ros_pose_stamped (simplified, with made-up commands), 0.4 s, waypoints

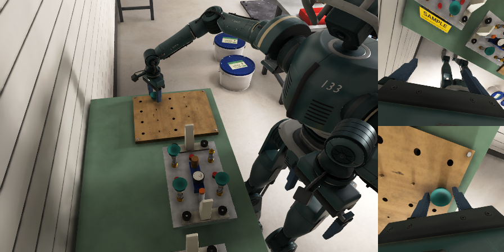R 376 -594 24, 0 -1 -100, 26 -97 0, 55. L 315 259 353, 0 0 -100, 0 -100 0, 110. Base. Camera 675 425 902, -30 -63 -72, -91 41 2
right_pose: {position: {x: 0.3763, y: -0.5936, z: 0.0242}, orientation: {x: 0.991, y: 0.131, z: -0.002, w: 0.003}}
right_gripper: {position: 0.0549}
left_pose: {position: {x: 0.3148, y: 0.2593, z: 0.3532}, orientation: {x: 1.000, y: 0.001, z: 0.000, w: 0.001}}
left_gripper: {position: 0.1100}
base: {forward: 0.0000, left: 0.0000, turn_left: 0.000}

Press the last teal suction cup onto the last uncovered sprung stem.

right_pose: {position: {x: 0.3763, y: -0.5937, z: 0.0244}, orientation: {x: 0.991, y: 0.131, z: -0.002, w: 0.003}}
right_gripper: {position: 0.0360}
base: {forward: 0.0001, left: 0.0000, turn_left: 0.000}
